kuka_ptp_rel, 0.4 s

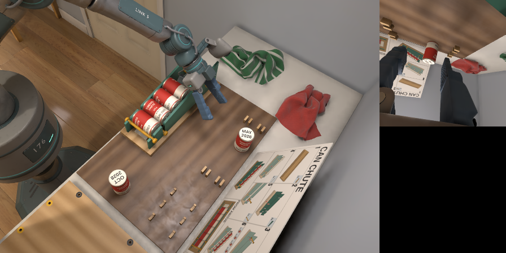R joints -29 43 88 -66 28 97, 740 277 142, 69 -11 -72, 20 98 4, 72. Torso joints 199. Base. Camera 786 -282 885, -13 50 -86, 94 33 5

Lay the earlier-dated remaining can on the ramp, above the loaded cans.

PTP_REL {A1 3.61, A2 6.89, A3 -9.17, A4 2.84, A5 -2.34, A6 -9.45}
